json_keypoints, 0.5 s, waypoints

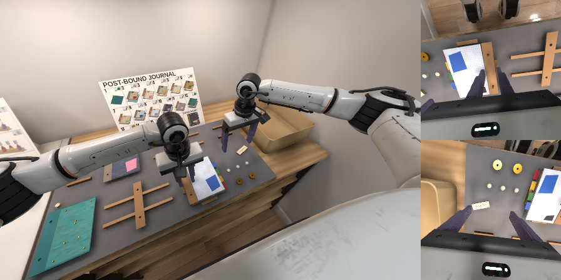R 479 -275 76, 0 0 -100, -7 100 0, 113. L 406 -31 49, 0 0 -100, -6 100 0, 34. Base. Camera 145 -28 528, 64 -24 -73, -35 -94 0
{"right": {"points": [479.2, -274.7, 196.3, 483.8, -341.4, 76.5, 475.0, -208.7, 76.1]}, "left": {"points": [405.8, -31.0, 168.6, 404.0, -4.1, 48.7, 407.1, -57.8, 48.6]}, "base": [0.0, 0.0, 0.000]}

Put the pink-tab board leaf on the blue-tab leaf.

{"right": {"points": [479.1, -274.8, 196.1, 483.7, -341.5, 76.4, 475.0, -208.8, 75.9]}, "left": {"points": [414.9, -21.1, 192.6, 412.0, 25.9, 72.7, 417.3, -67.8, 72.6]}, "base": [-0.1, 0.0, 0.000]}
